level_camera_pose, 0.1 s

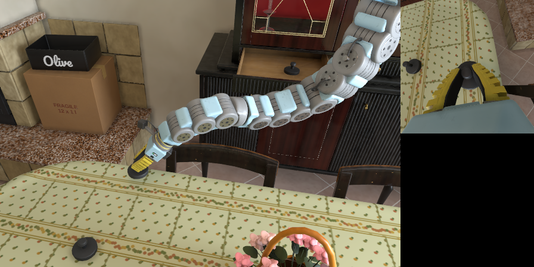R -207 694 741, -68 73 4, 6 0 100, 19. Base. Camera 810, 0 61 80, 100 -1 0
R448674435432573504506500600019 B500500500

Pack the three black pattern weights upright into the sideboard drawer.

R448673435432573504506500600005 B453535473
